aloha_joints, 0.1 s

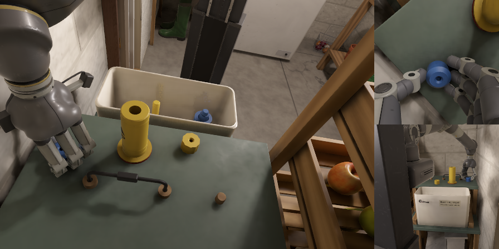R joints 0 74 -25 50 9 72 -112, 785 -127 931, 0 1 -100, 33 94 1, 41, tips 0 -30 175, 30 27 177, 0 34 179, -30 26 177. Torso joints 908. Camera 980 145 1392, -64 -9 -76, -34 92 17
[-0.004, 1.287, -0.439, 0.872, 0.152, 1.254, -1.963, 0.27, 0.000, -0.030, 0.175, 0.030, 0.027, 0.177, 0.000, 0.034, 0.179, -0.030, 0.026, 0.177, 0.908]

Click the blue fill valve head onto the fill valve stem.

[-0.013, 1.218, -0.437, 0.912, 0.119, 1.287, -1.998, 0.17, 0.000, -0.024, 0.174, 0.030, 0.025, 0.177, 0.000, 0.023, 0.176, -0.030, 0.024, 0.177, 0.909]
